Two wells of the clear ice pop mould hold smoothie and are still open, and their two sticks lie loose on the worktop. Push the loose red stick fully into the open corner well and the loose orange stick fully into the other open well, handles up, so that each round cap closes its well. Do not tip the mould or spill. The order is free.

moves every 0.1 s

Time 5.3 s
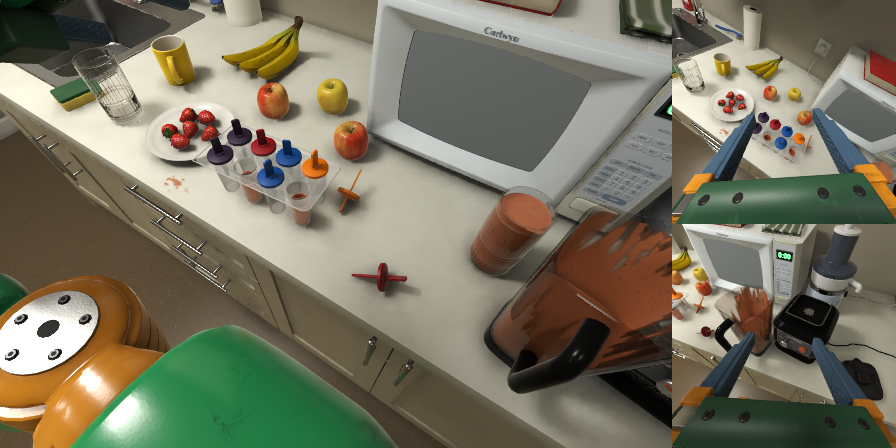C556 R586552240522554581596504472080e563562166 L454535336518552584594467501080e410540272

L500500500500500500460
L506505502497500496460
L514511505493500490460
L521516507490499486472
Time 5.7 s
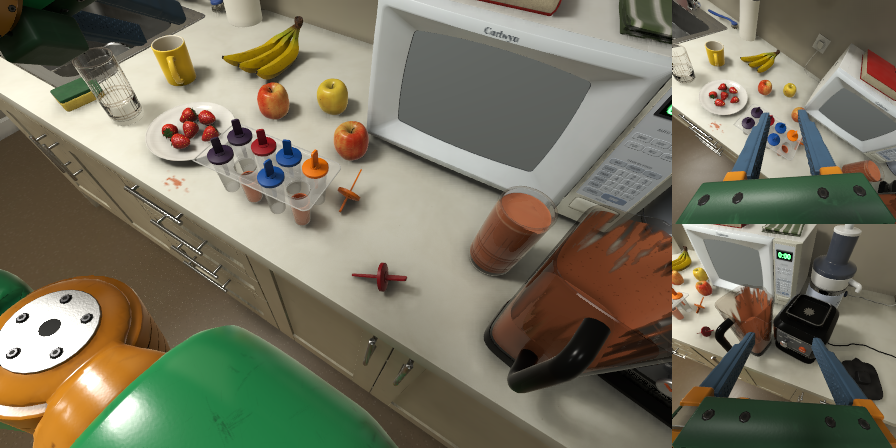C555 R586552240522554581596504472080e563562166 L458538337523555580591458503027e410539273

L524517506488499485500
L525518505487499486500
L526518504487499486500
L527518502486498487500
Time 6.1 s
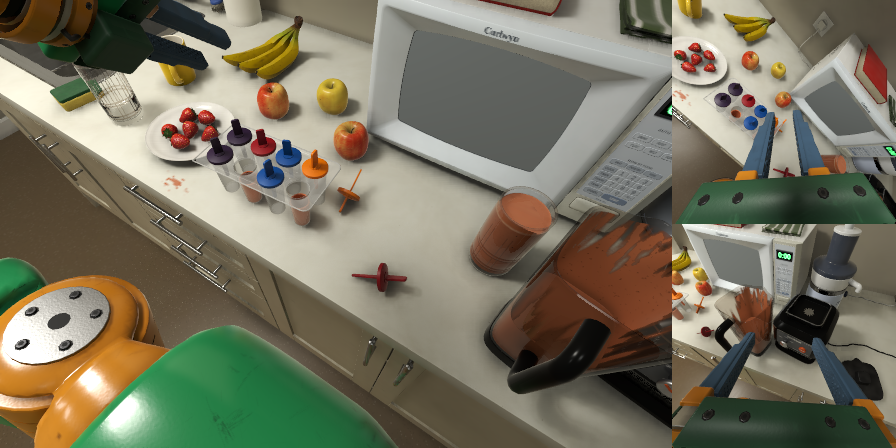C556 R586552240522554581596504472080e563562166 L468546339533564569580442515024e412539280

L528518500486498488500
L530518498485497488500
L532518497484497489500
L532519495484497491500e530527550
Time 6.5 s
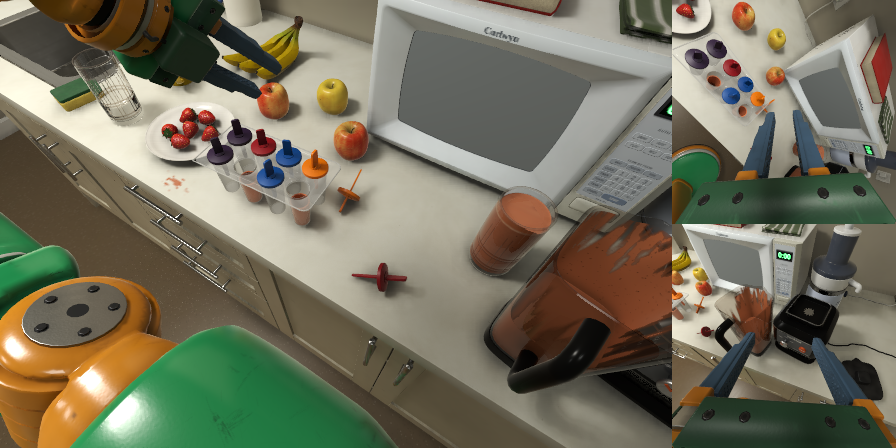C556 R586552240522554581596504472080e563562166 L481553339541572556569436532024e417541292

Re500499500 L533520493483496492500e536529547
L534520491483495494500e534518537
L534520488483495496500e530506526
L534521484482494497500e527502520
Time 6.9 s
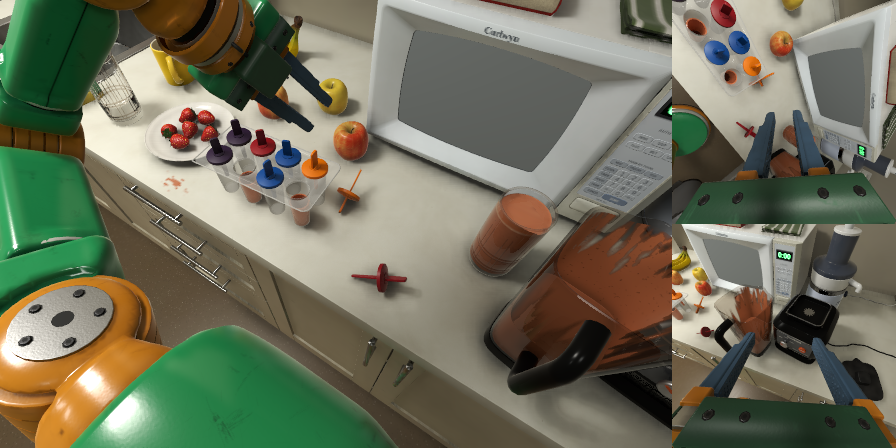C556 R586552240522554581596504472080e562562165 L493561335544580542562440550024e431550308

L534522481482493498500e526499517
L533522479483492500500e527497515
L531523477484491502500e529496514
Re500499500 L530525474485490504500e531494512
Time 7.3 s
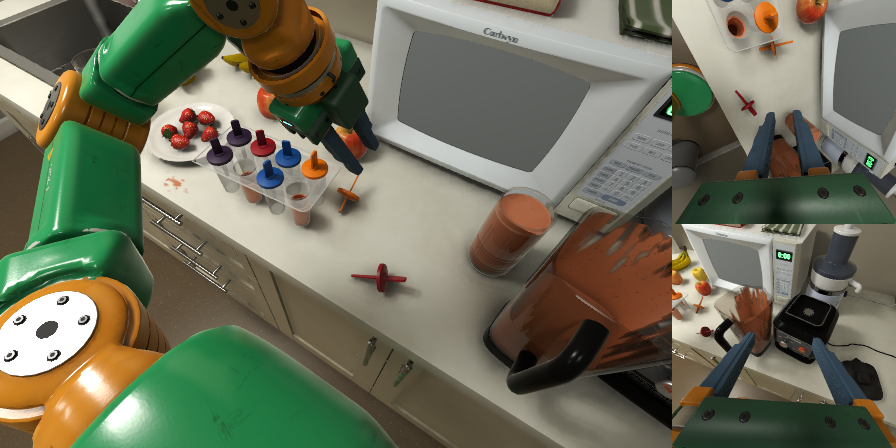C556 R586552240522554581596504472080e562562165 L507571327539588526555455570024e444549315

L528526472487489506500e532491509
L525525471489488508500e536489507
L521526470492487509500e537491505
R499500499 L517526471495486510500e537489502
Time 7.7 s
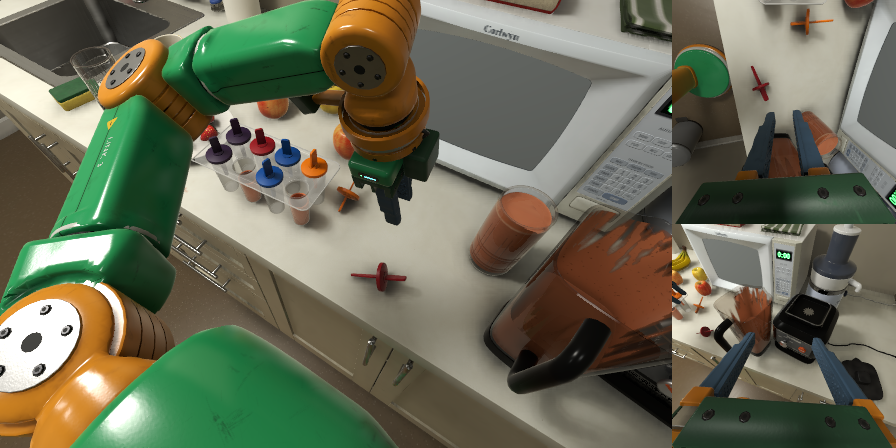C556 R586552240522554581596504472080e562562165 L519583315521596519543474586024e459545318

L513526472498485510500e540488498
L509525476501485509500e539491495
L507524479504485508500e538493492
L504523482506486507500e535494490
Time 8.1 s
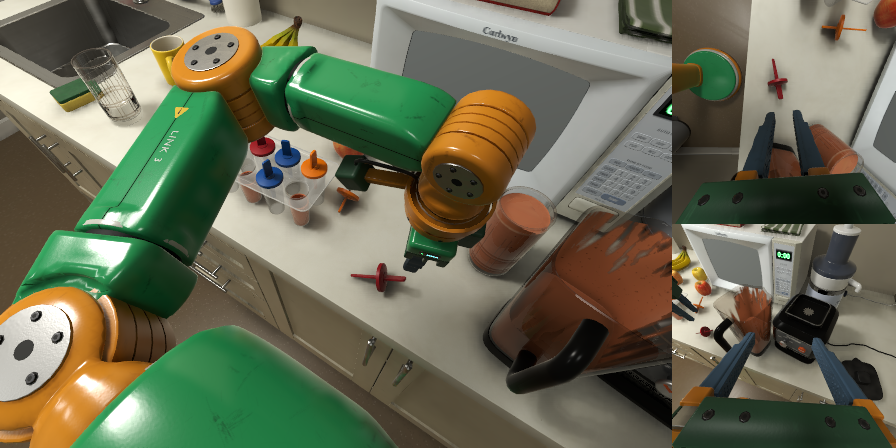C556 R586552240522554581596504472080e562562165 L524592306504597525528475593024e477541316

L501523485508486506500e534494487
L500521489511487504500e532493485
L499520493513488503500e531495483
L497520497514489501500e528500483
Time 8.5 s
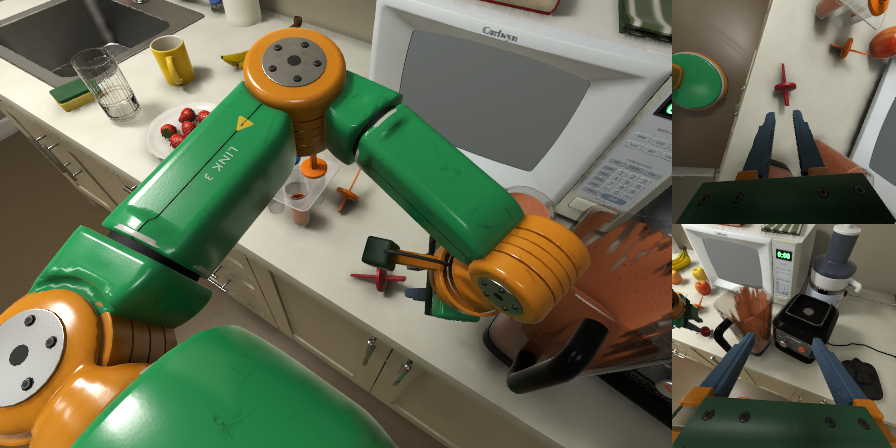C556 R586552240522554581596504472080e562562166 L524602302490590543511458590024e491538310

L497520500514490499500e525504483
L496522504513492498500e521504484
L495527509512495497500e516510488
L496522509508497497500
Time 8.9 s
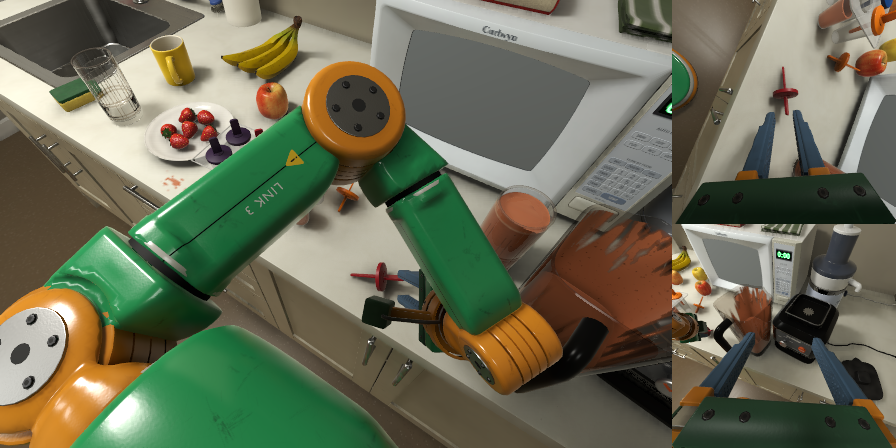C555 R586552240522554581596504472080e562562166 L524611304487580558501442581024e500541303

L497510504
hold
hold
hold
hold
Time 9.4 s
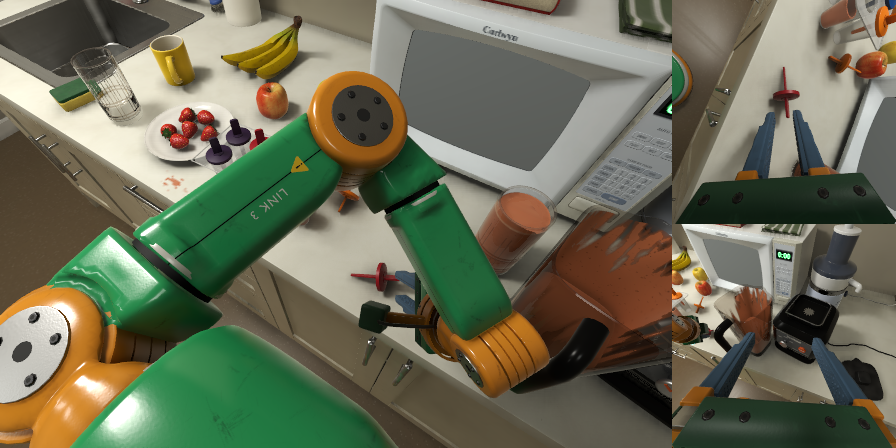C556 R586552240522554581596504472080e562562166 L523613305488579560499440580024e501542303

hold
L498500499
L497500499
hold
hold
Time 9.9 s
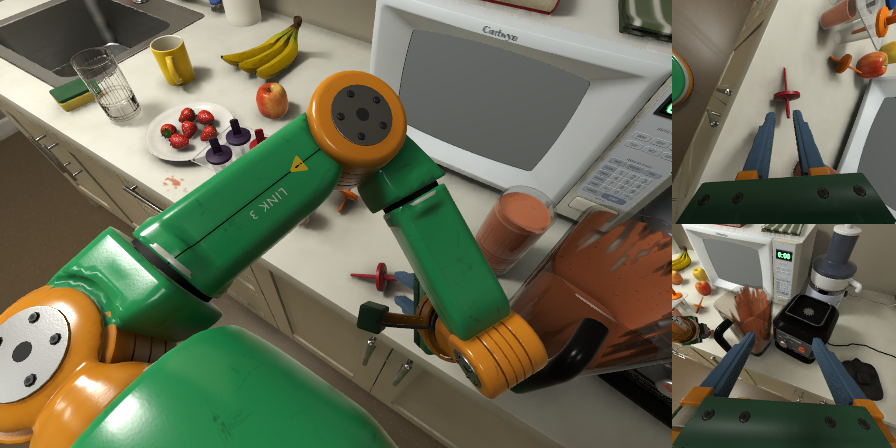C556 R586552240522554581596504472080e562562166 L523613305488579560499440580024e501542303

L499501501
L499508508
L499515516
L499517517
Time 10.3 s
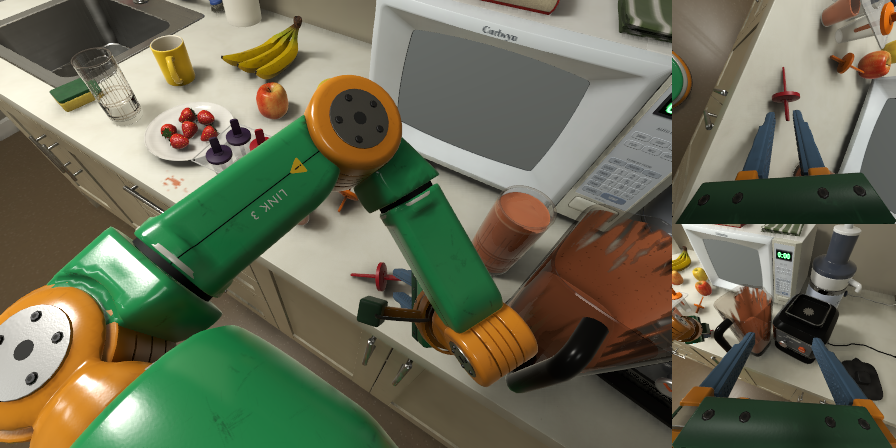C555 R586552240522554581596504472080e562562166 L523617309487579560499440580024e500544305

L498515513
L498511509
L498508507
L498506505
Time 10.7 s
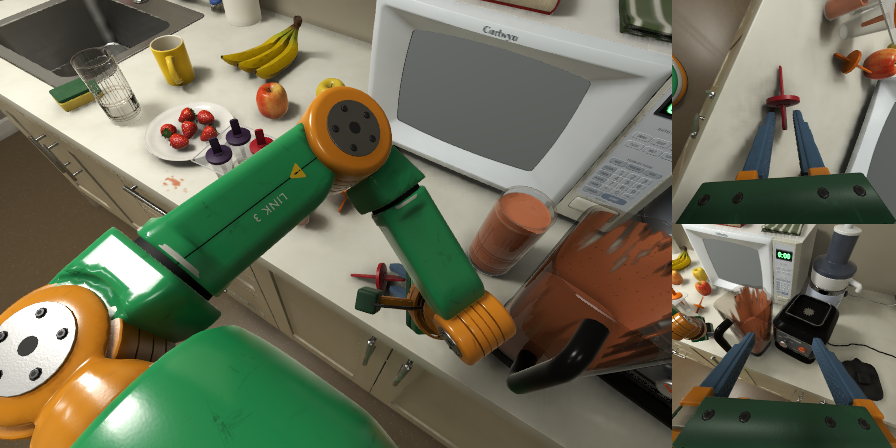C556 R586552240522554581596504472080e562562165 L523622313487579560499440580024e498547306

L498505503
hold
L498501501
hold
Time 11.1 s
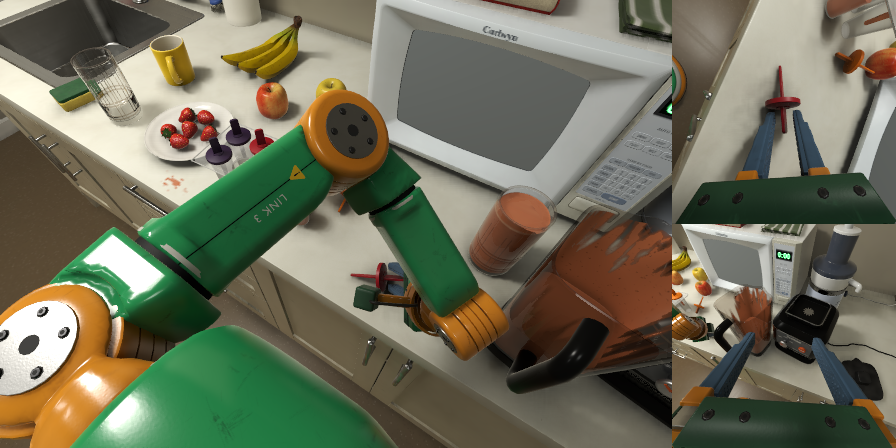C556 R586552240522554581596504472080e562562165 L523623314488579560499440580024e498548306

L499500500500500500476
L499500499
hold
hold
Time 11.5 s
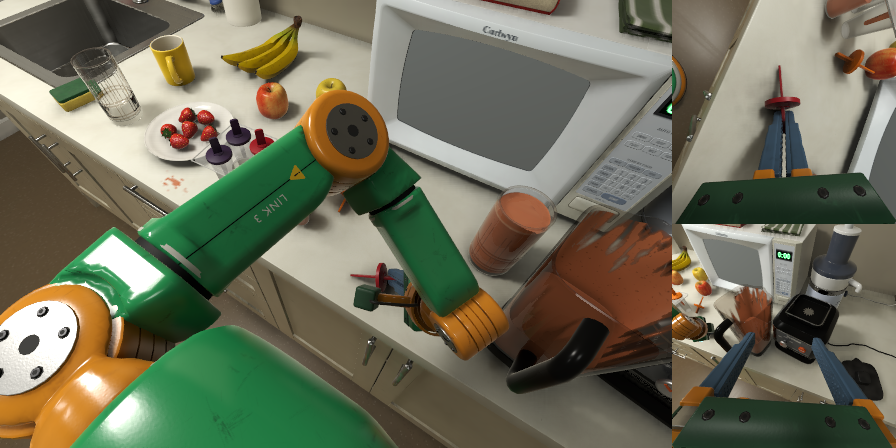C556 R586552240522554581596504472080e562562166 L523623314488579560499440580003e498548306

L499495500
L499486499
L498478500500500499500
L497473501501500499500
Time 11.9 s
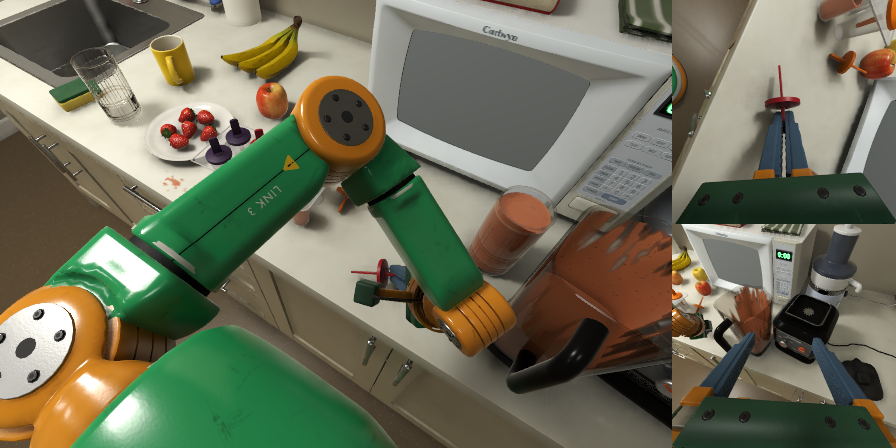C556 R586552240522554581596504472080e562562165 L523618314488580559499440580003e497544307

L497477501
L498488500
hold
hold
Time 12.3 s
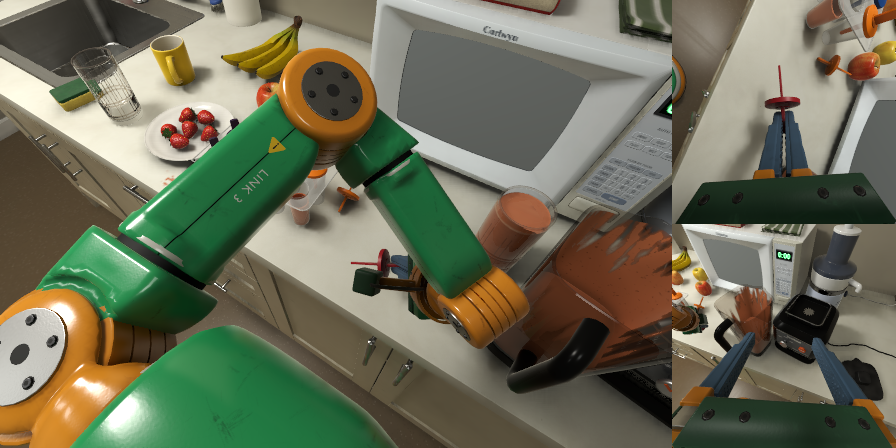C556 R586552240522554581596504472080e562562166 L522612314488579560499439580003e496540307

hold
L496482502501498495500e492484502
L494464504502497490500
L490453507503496486500
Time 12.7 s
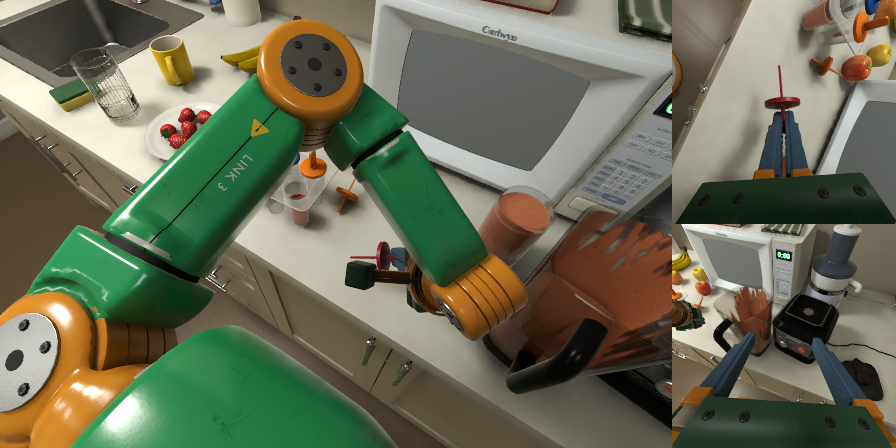C556 R586552240521554581596504472080e561562165 L522607314492579561495439579003e491534308

L486451510503494485500
L483452515503494484500
L481455519503494483500
L483459525503494482500
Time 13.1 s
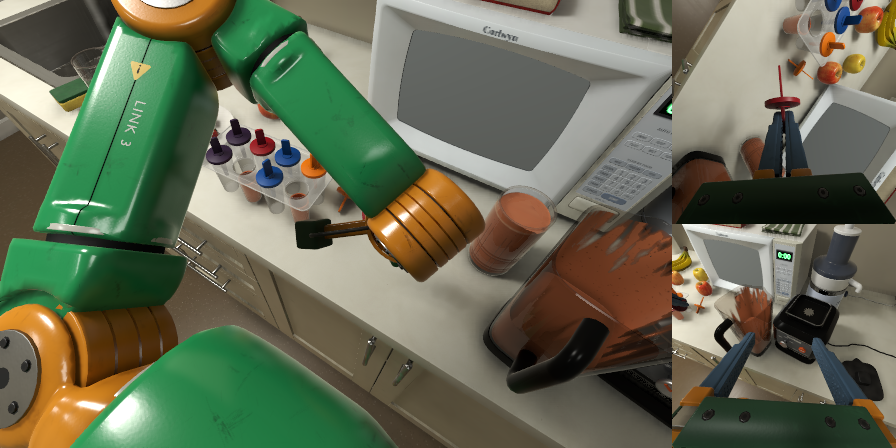C556 R586552240521554581596504472080e562562166 L515585320508577563473441576003e472524312

L486461530503494482500
L485465535502494482500
L480470537501495481500
L474478537501495481500
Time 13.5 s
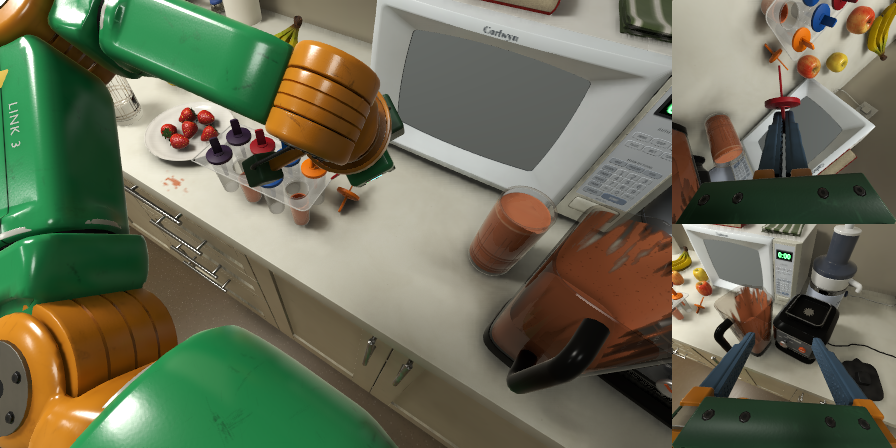C556 R586552240521554581596504472080e562562165 L510572332522574564455449574003e446527311

L468486535501495481500
L465495530500495481500
L465503524499495481500
L468511517498495482500
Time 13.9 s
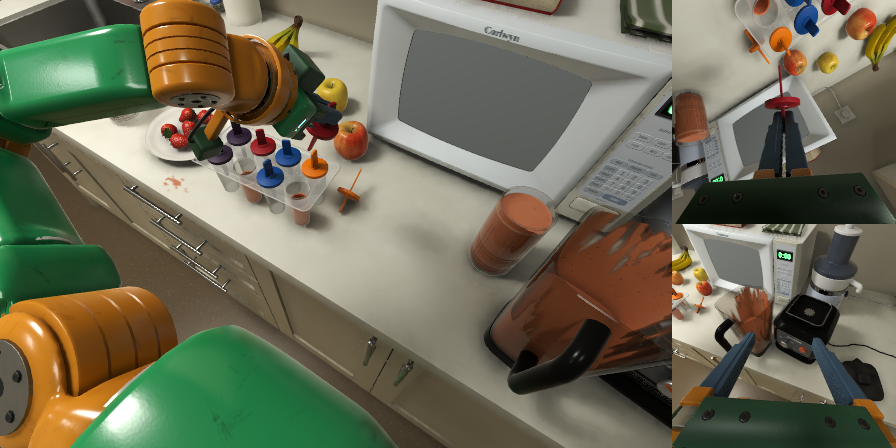C556 R586552240521554581596504472080e562562165 L496568346540565564437468571003e424543301

L472517511497496482500
L478522505496497482500e478534460
L484526500495497482500
L491528497496498486500
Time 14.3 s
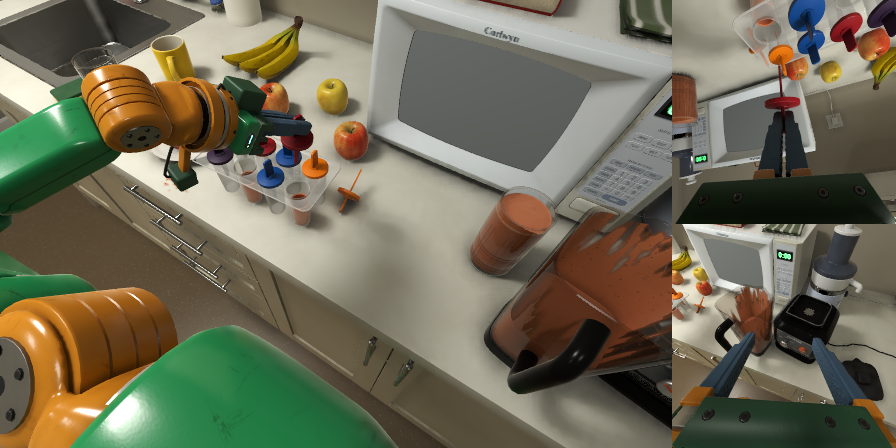C556 R586552240522554581596504472080e562562165 L487578349554556563429490570003e414558285

L495527496497498491500
L498517497498499496500
hold
hold
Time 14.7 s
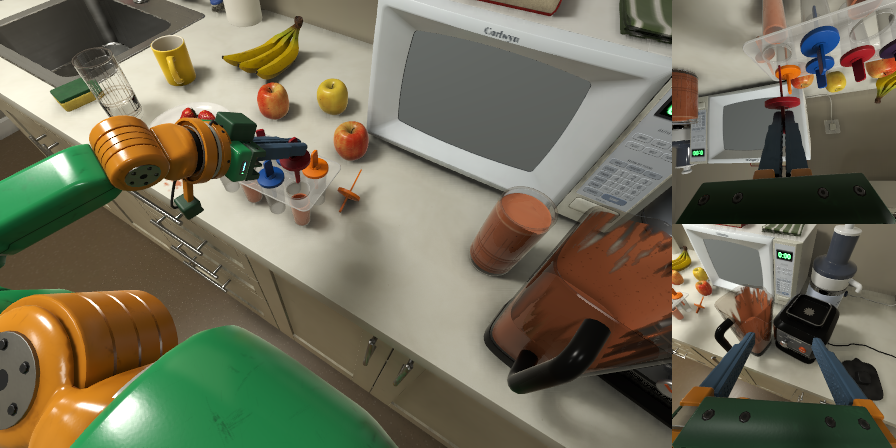C556 R586552240522554581596504472080e562562166 L486585348558553562427498569003e412561279

hold
hold
hold
L501500500
hold
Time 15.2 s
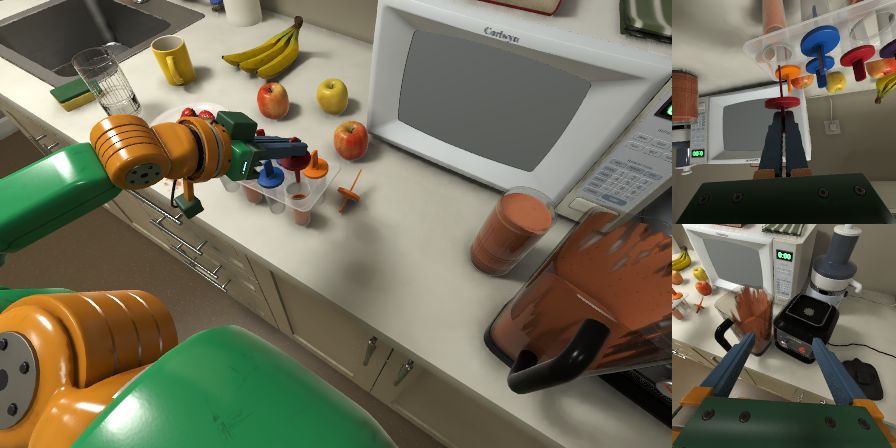C556 R586552240522554581596504472080e562562165 L486585348557553562427498569003e412561279

hold
hold
L499511499
L498523498
L497528497
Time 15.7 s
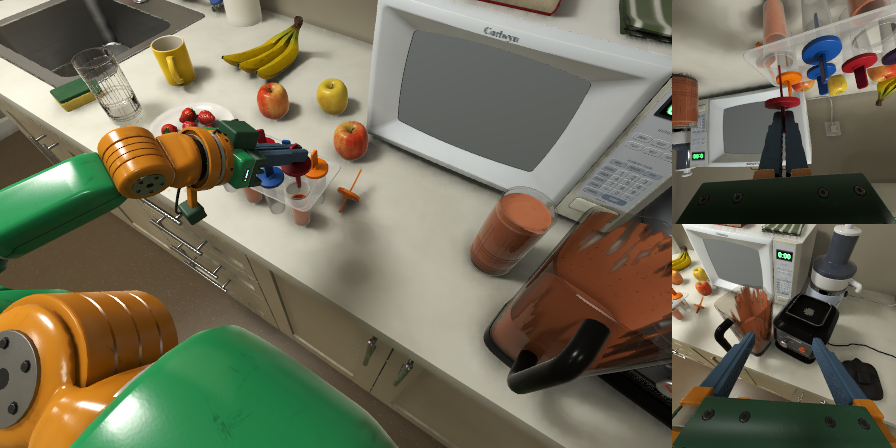C556 R586552240522554581596504472080e562562165 L486588348558553562428498569003e412561278

L498527497499500500500
L499523498
L500519498e500497503
L500513499
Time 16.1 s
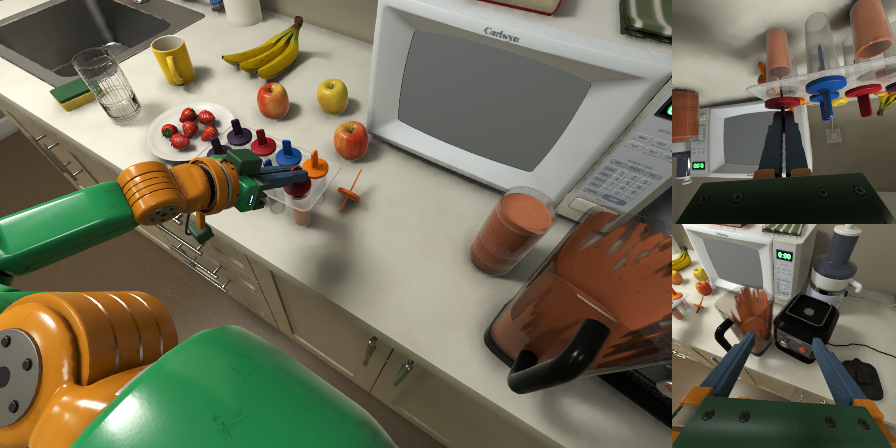C556 R586552240522554581596504472080e562562165 L485599348558553562427499569003e412562278

L500509499
L500505500
L500504499e500495503
Le500496502
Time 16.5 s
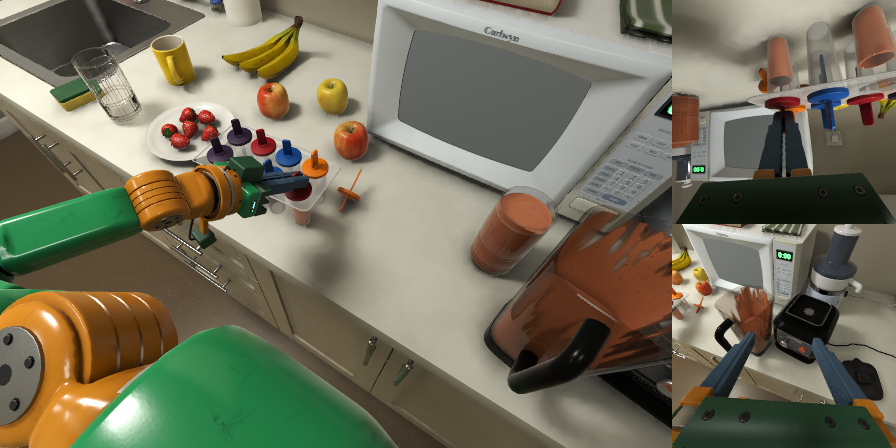C556 R586552240522554581596504472080e562562166 L485602348558553562427498569003e412561278

hold
L500502500
hold
L500500500500500500500
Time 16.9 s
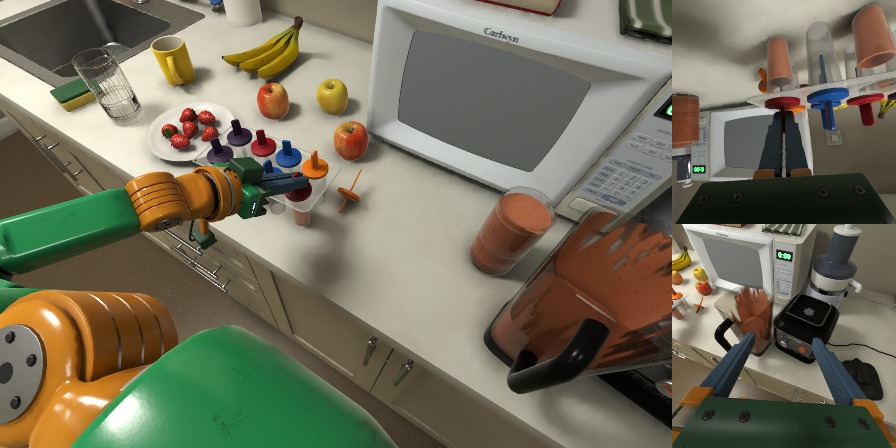C556 R586552240522554581596504472080e562562166 L485602348558553562427498569003e412561278

hold
hold
hold
L500500500500500500521
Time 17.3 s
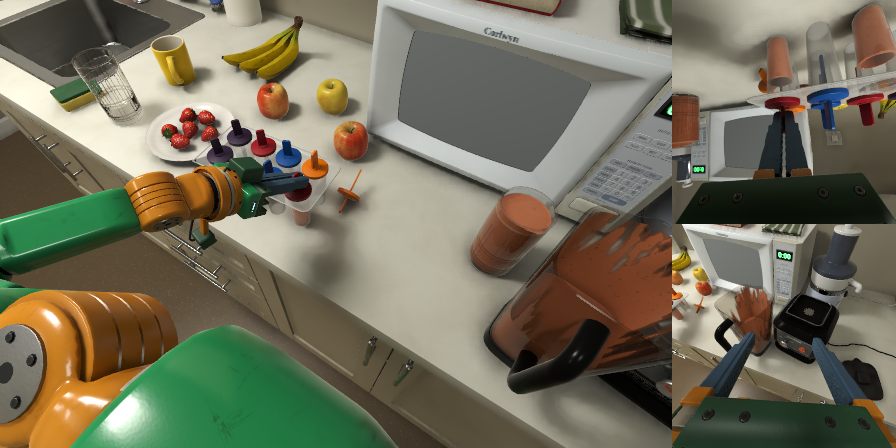C556 R586552240522554581596504472080e562562165 L485602348558553562427498569003e412561278

hold
hold
hold
hold
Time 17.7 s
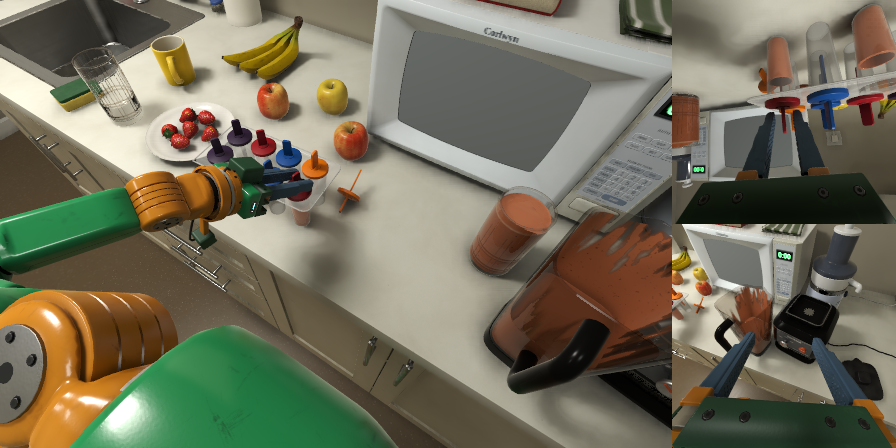C556 R586552240522554581596504472080e562562165 L485602348558553562427498569024e412560278

L497492498
L494482495499500500500
L488477490
L483476487
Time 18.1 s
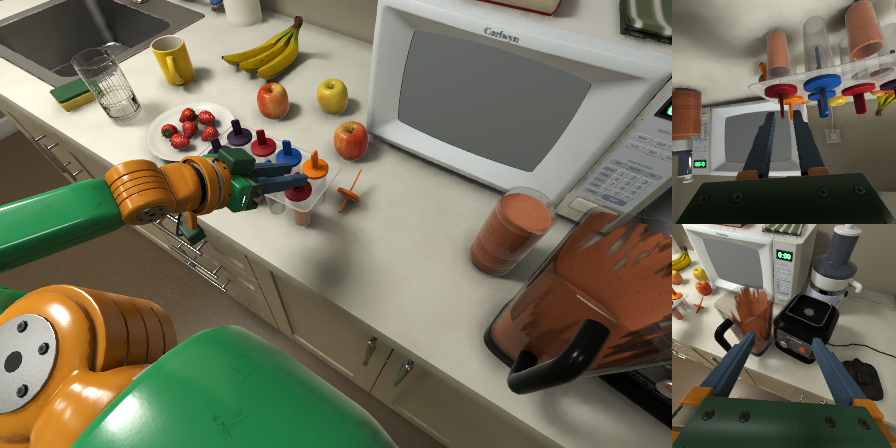C556 R586552240522554581596504472080e562562165 L483596345558554561427499569024e410557274

L486483490501500500500
hold
hold
hold
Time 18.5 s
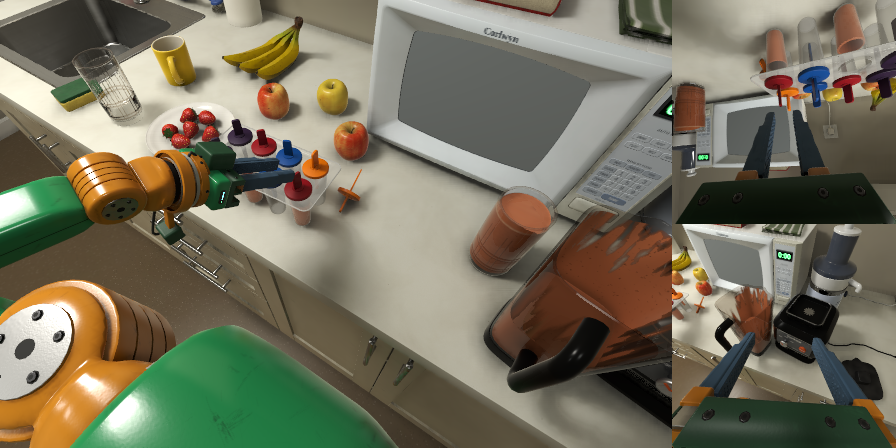C555 R586552240522554581596504472080e562562166 L479592343558553562428499569024e409554270

hold
hold
L499488509498497503497
L500476518496494507500
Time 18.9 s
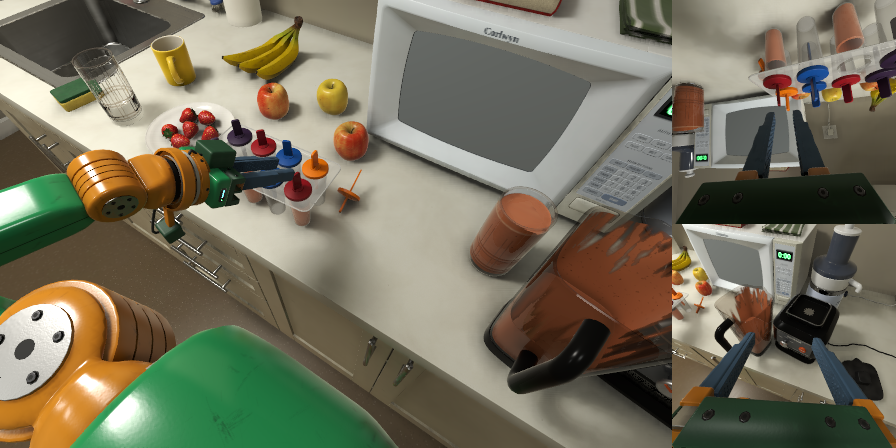C556 R586552240522554581596504472080e562562166 L479590344556555562427498568023e410553271

L513474519494491510500
L528480515494489512500
L538494506495489512500
L541510496496489511500
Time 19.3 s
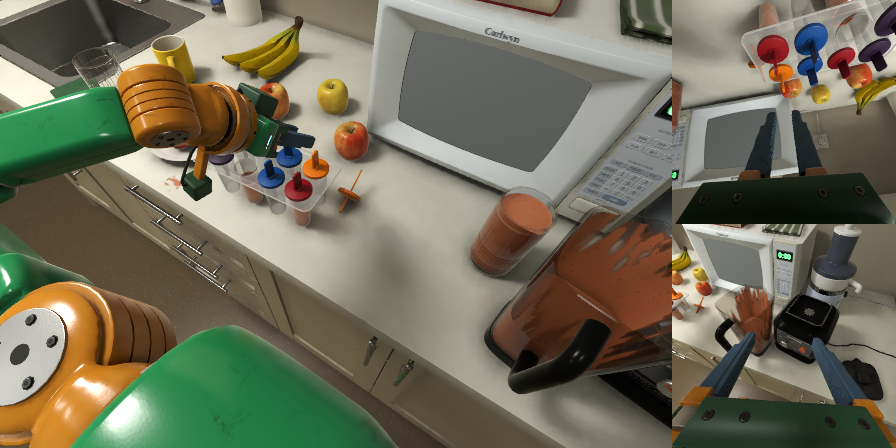C556 R586552240522554581596504472080e562562165 L489582350537568563418491557021e419548295

L536526486496490510500
L528536480496491509500e550494539
L516543479495492508500e545501527
L507546483495492508500
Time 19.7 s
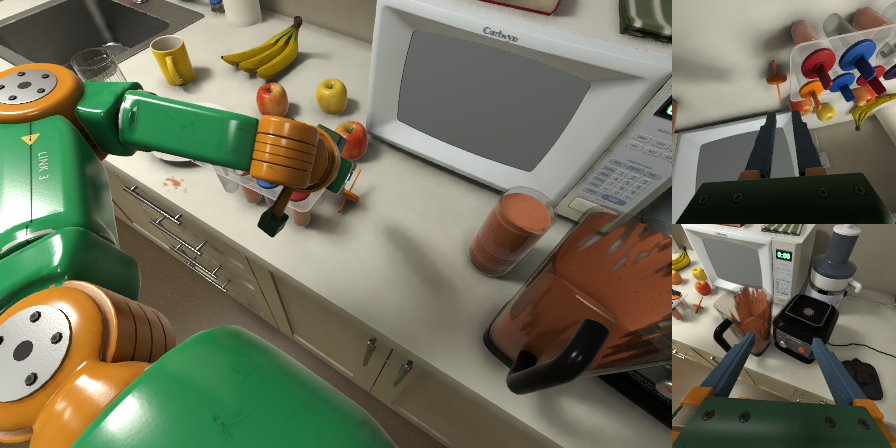C556 R586552240522554581596504472080e562562165 L500595344517575564413481545021e440546313

L503545491496494507500
L502539500497496505500
L501524502
L500509500
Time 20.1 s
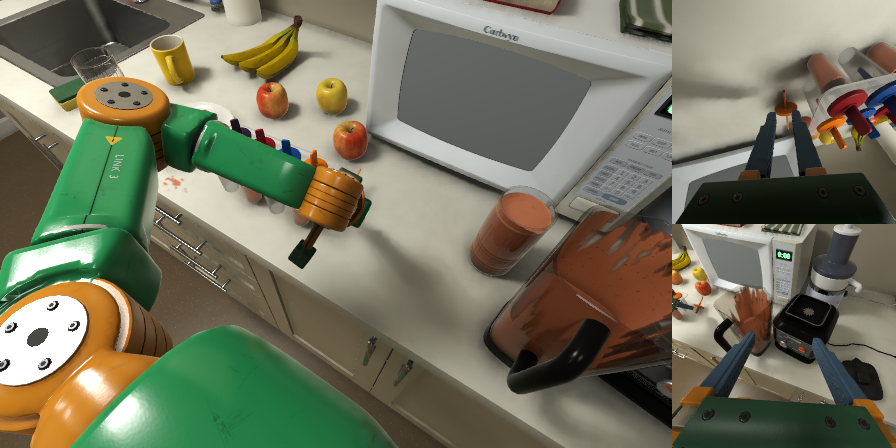C556 R586552240522554581596504472080e562562165 L502611343507578562411476540021e450552317

L498501499499500500500
hold
hold
L500509508501500499496
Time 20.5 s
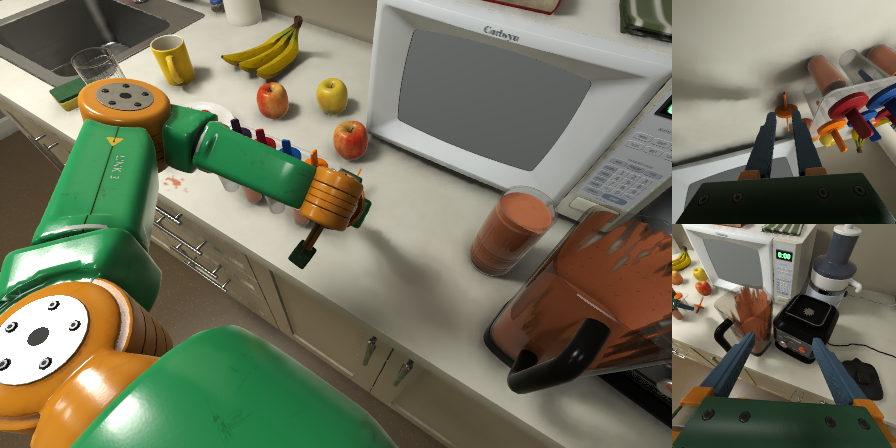C556 R586552240522554581596504472080e562562165 L502611343506579561411476540021e450552317

L501518516501499499500
L500521518501499499500
L500519517
L500516513501500499500
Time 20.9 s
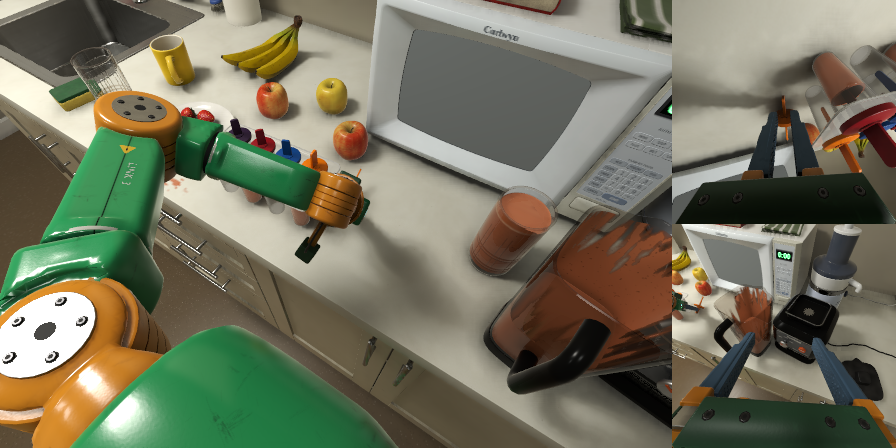C556 R586552240522554581596504472080e562562165 L503619350506578562411477538017e451555317

L500513510
L500510507
L500508505
L500506504
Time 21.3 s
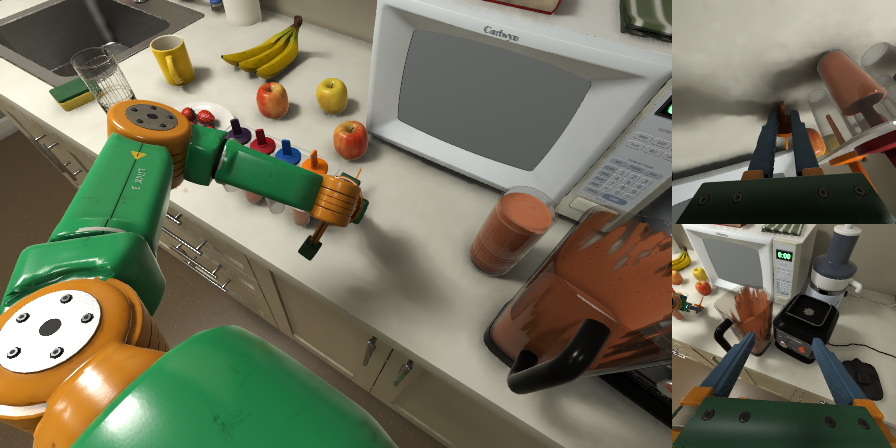C556 R586552240522554581596504472080e562562165 L503624354506578563410477538017e452557317

L500504503
L499502502
hold
L499500499
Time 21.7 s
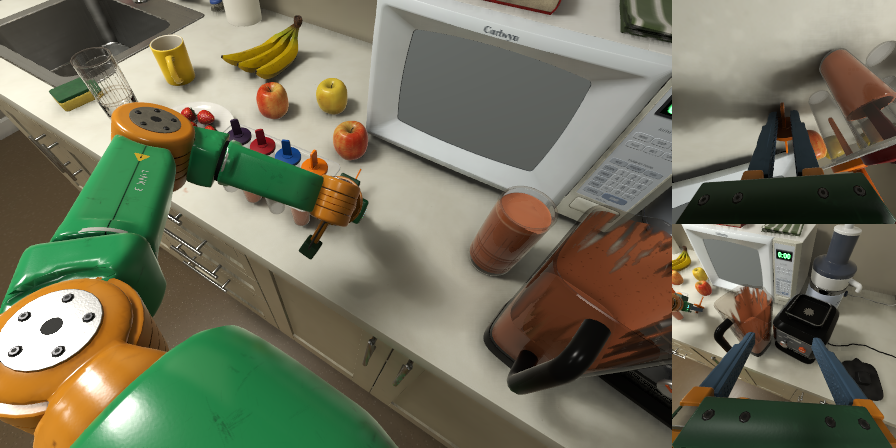C556 R586552240522554581596504472080e562562165 L503625355507578563410477538017e452558316

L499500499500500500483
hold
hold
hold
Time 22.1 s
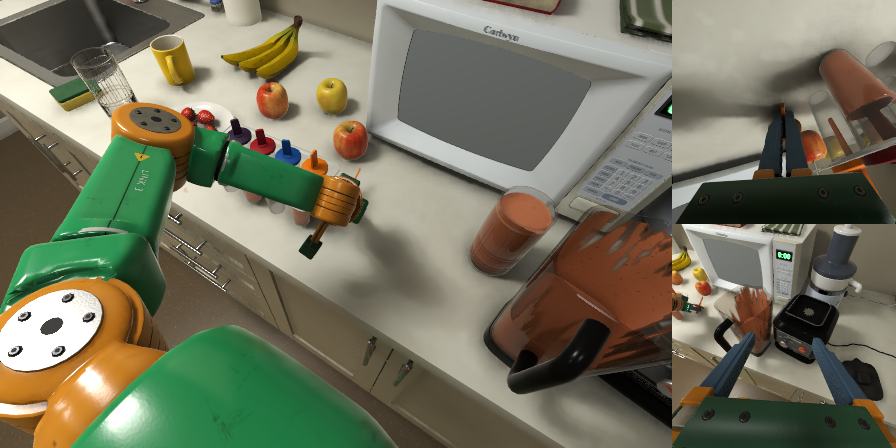C556 R586552240522554581596504472080e562562165 L503625355507578563410477538003e452558317

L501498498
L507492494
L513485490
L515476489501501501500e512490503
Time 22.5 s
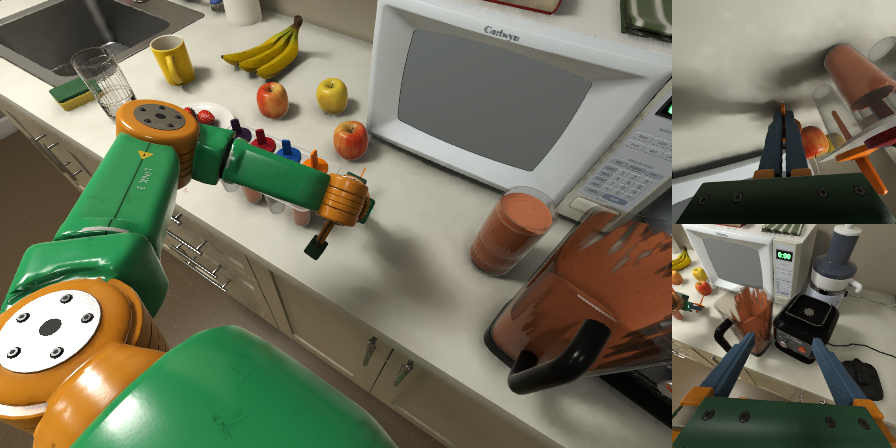C556 R586552240522554581596504472080e562562165 L505623353507578563410477538003e455557317

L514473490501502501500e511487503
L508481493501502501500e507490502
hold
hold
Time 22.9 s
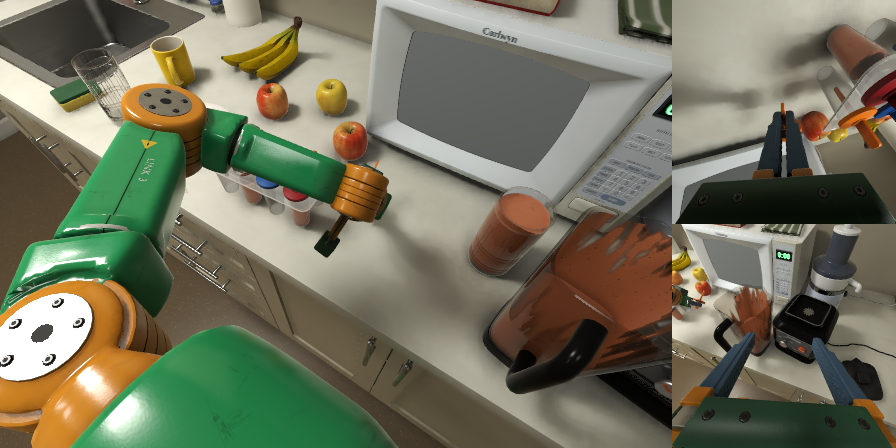C556 R586552240522554581596504472080e561562165 L510614350507577564412475540004e457554318

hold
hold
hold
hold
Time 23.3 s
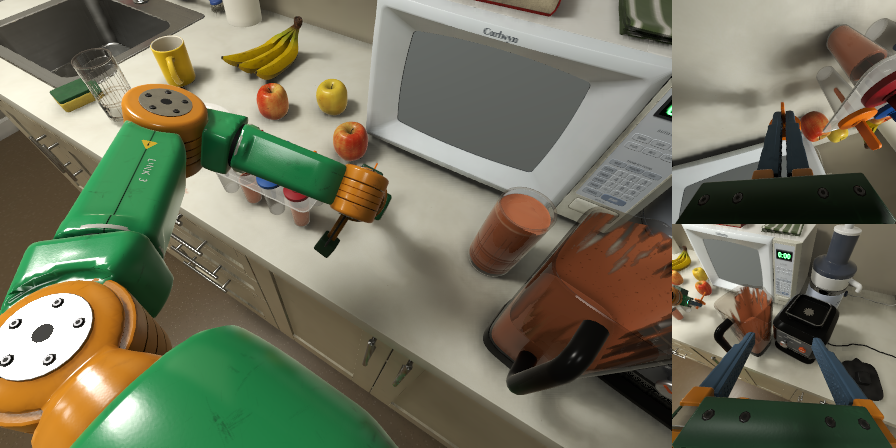C556 R586552240522554581596504472080e562562165 L510615350507577564412475540004e457554318

hold
L500493498502506504500
L501486497504512509500
L501482496505514511500
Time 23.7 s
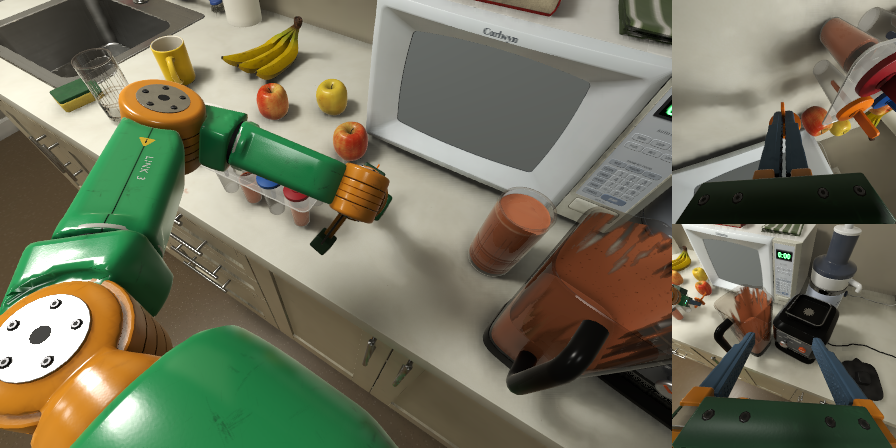C556 R586552240522554581596504472080e562562165 L510612349508576565417469546003e457552318

L501481496506514511500
L500481497506514511500
L499481498505514512500
L497481499505514512500
